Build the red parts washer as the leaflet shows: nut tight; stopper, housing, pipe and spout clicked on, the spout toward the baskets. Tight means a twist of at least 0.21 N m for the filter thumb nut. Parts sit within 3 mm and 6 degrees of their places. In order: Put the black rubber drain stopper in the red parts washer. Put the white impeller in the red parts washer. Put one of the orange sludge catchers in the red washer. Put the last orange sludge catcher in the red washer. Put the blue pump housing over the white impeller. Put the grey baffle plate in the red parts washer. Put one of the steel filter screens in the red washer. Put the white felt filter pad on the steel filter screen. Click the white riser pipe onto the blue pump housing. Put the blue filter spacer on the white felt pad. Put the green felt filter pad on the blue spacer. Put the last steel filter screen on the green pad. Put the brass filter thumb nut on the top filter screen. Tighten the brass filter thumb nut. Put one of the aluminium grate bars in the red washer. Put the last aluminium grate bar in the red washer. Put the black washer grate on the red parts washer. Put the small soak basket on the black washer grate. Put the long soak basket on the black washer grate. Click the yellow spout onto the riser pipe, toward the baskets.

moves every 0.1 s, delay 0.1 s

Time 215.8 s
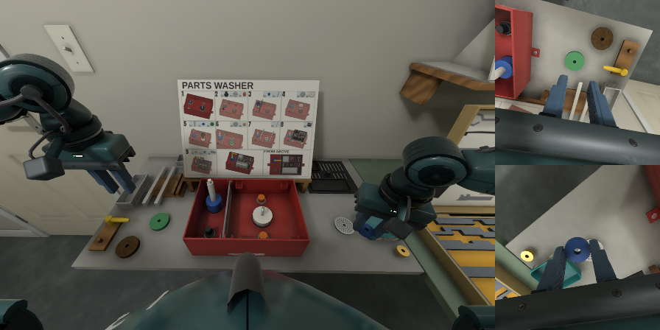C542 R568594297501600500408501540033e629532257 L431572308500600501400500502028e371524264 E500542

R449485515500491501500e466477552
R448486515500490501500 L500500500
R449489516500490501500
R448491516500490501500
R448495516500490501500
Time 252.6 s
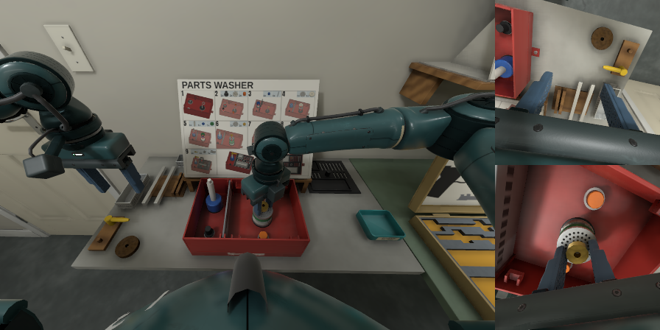C542 R511598314500600500583500556027e584531305 L431571309500600500400500502067e371524264 E500542

hold
R500500500500512500500e499496500
R500500500500533500500
R500500500500549500500
R500500500500555500500e498497500
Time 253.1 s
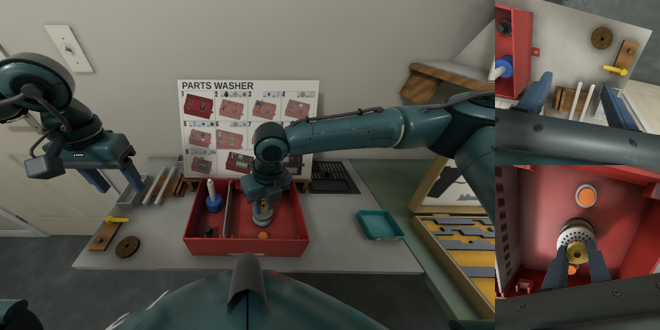C542 R511598314500600500596500529025e584530305 L431571309500600500400500502067e371524264 E500542

R500500500500555500500
R500500500500555500500
R500500500500555500500e499497500
R501500500500555500500
R501500500500556500500
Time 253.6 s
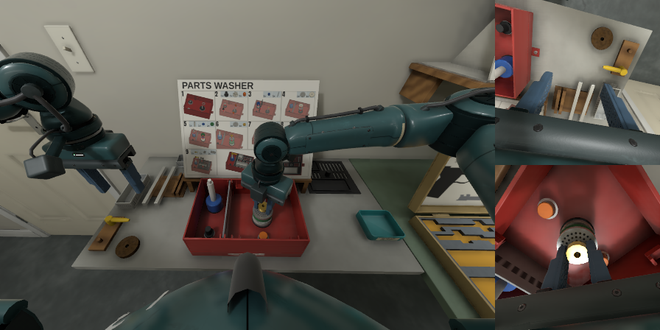C542 R511598314500600500577500436025e583529305 L431571309500600500400500502067e371524264 E500542

R501500500500556500500e498497500
R501500500500555500500
R501500500500555500500e500494499
R501500500500556500500
R501500500500556500500
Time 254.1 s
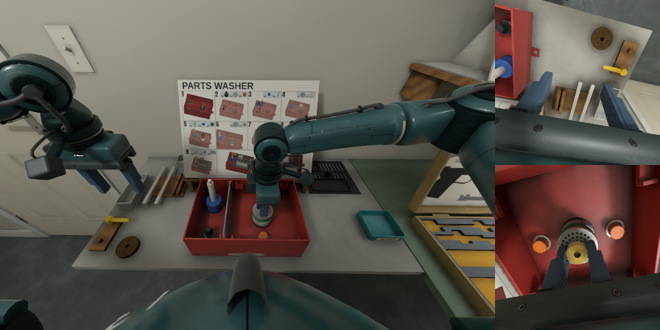C542 R511598314500600500489500401025e583527305 L431571309500600500400500502067e371524264 E500542

R501500499500555500500e498496500
R501500499500555500500
R501500499500555500500
R501500499500556500500e499494499
R501500499500555500500
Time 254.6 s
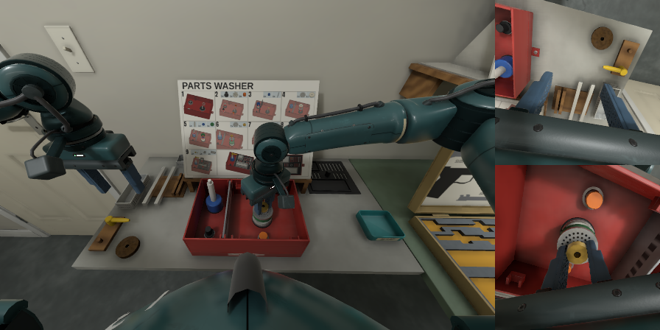C542 R511598314500600500410500456025e583526305 L431572309500600500400500502067e371524264 E500542

R501500499500555500500
R501499499500555500500e500494499
R500499499500555500500
R500499499500555500500
R500499499500555500500e499493499
